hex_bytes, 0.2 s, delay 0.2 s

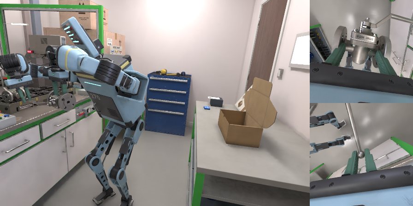R -680 289 967, 24 97 4, -57 18 -80, 17. L -475 239 926, 1 100 1, -82 1 58, 73. Base. Camera 485, 2 26 96, 100 -6 0

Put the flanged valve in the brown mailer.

800800800800800800EEF8008008008008008000087F584293D
